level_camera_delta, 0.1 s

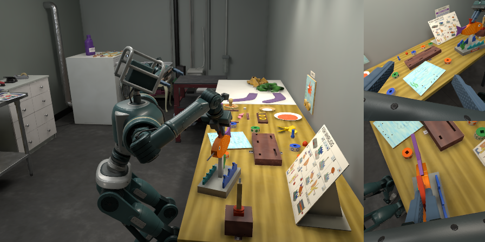R 150 470 1242, 25 82 52, 91 -1 -42, 7. L -48 368 1869, 76 27 -58, -64 44 -63, 110. Base. Camera 709, -1 32 95, 100 3 0

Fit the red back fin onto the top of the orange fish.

R500504500500500500493 L500500500 B500500500
